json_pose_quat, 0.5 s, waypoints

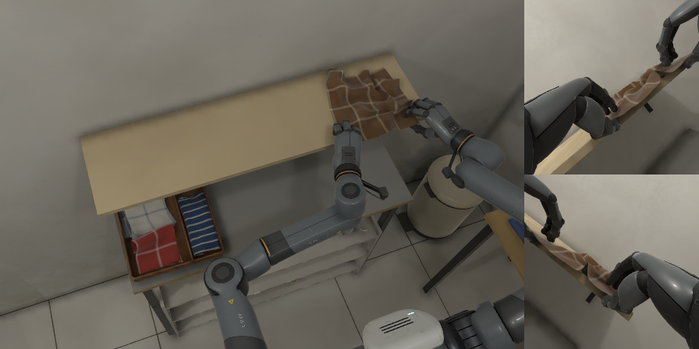R 631 -400 340, 67 22 -71, 68 21 71, 21, tips 17 28 124, 25 65 125, 6 67 124, -14 64 121. L 634 -205 338, 65 -24 -72, -67 26 -70, 15, tips 17 -32 122, 25 -62 124, 6 -66 124, -14 -62 121. Base. Camera 18 291 1501, 44 -19 -88, -34 -94 3
{"right": {"position": [0.631, -0.400, 0.340], "rotation": [0.224, 0.547, 0.745, 0.310], "gripper": 0.021, "thumb": [0.017, 0.028, 0.124], "index": [0.025, 0.065, 0.125], "middle": [0.006, 0.067, 0.124], "ring": [-0.014, 0.064, 0.121]}, "left": {"position": [0.634, -0.205, 0.338], "rotation": [0.216, -0.526, 0.763, -0.307], "gripper": 0.015, "thumb": [0.017, -0.032, 0.122], "index": [0.025, -0.062, 0.124], "middle": [0.006, -0.066, 0.124], "ring": [-0.014, -0.062, 0.121]}, "base": [0.000, 0.000, 0.000]}

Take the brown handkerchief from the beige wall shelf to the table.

{"right": {"position": [0.629, -0.400, 0.343], "rotation": [0.218, 0.550, 0.748, 0.301], "gripper": 0.009, "thumb": [0.017, 0.034, 0.123], "index": [0.025, 0.059, 0.125], "middle": [0.006, 0.060, 0.124], "ring": [-0.014, 0.059, 0.121]}, "left": {"position": [0.632, -0.205, 0.341], "rotation": [0.209, -0.529, 0.766, -0.301], "gripper": 0.014, "thumb": [0.017, -0.030, 0.123], "index": [0.025, -0.060, 0.125], "middle": [0.006, -0.062, 0.125], "ring": [-0.014, -0.060, 0.121]}}
